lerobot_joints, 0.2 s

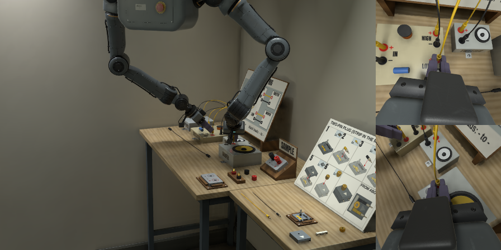R joints 13 53 -119 90 60 -18 57, 177 -284 912, 66 25 -71, 35 -94 0, 10. L joints 5 10 -62 67 -2 -16 13, 340 -93 887, 41 -58 -70, -81 -58 1, 10. Torso joints 728. Base. Camera -1812 -1038 1580, 86 43 -27, 45 -89 0
{"right_j1.pos": 12.7, "right_j2.pos": 52.7, "right_j3.pos": -119.2, "right_j4.pos": 89.5, "right_j5.pos": 59.9, "right_j6.pos": -17.6, "right_j7.pos": 56.8, "right_grip.pos": 11, "left_j1.pos": 5.3, "left_j2.pos": 10.0, "left_j3.pos": -61.6, "left_j4.pos": 67.3, "left_j5.pos": -2.0, "left_j6.pos": -16.1, "left_j7.pos": 12.7, "left_grip.pos": 11, "t1.pos": 727.6, "forward.pos": 0.0, "left.pos": 0.0, "turn_left.pos": 0.0}

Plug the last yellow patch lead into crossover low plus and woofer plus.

{"right_j1.pos": 12.1, "right_j2.pos": 52.0, "right_j3.pos": -118.9, "right_j4.pos": 88.1, "right_j5.pos": 59.5, "right_j6.pos": -17.7, "right_j7.pos": 57.4, "right_grip.pos": 0, "left_j1.pos": 5.3, "left_j2.pos": 9.6, "left_j3.pos": -61.7, "left_j4.pos": 65.8, "left_j5.pos": -1.9, "left_j6.pos": -15.4, "left_j7.pos": 12.5, "left_grip.pos": 1, "t1.pos": 727.3, "forward.pos": -0.2, "left.pos": 0.1, "turn_left.pos": 0.0}
